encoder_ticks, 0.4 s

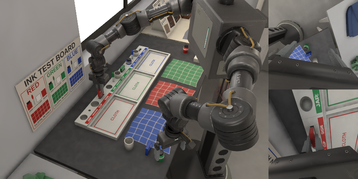R joints 71 7 -99 39 -69 -3 64, 620 -178 81, 0 0 -100, -86 51 0, 13. L joints 101 67 -126 135 -68 -14 -97, 328 401 222, 0 0 -100, 94 33 0, 110. Torso joints 876. Base. Camera 535 998 1075, -8 -76 -65, -100 10 0
2859,2128,918,2492,1268,2014,2771,13,3199,2811,615,3580,1274,1883,942,110,876,0,0,2048

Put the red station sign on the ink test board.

2855,2122,914,2478,1273,2018,2764,10,3199,2811,615,3580,1274,1883,942,110,876,0,0,2048
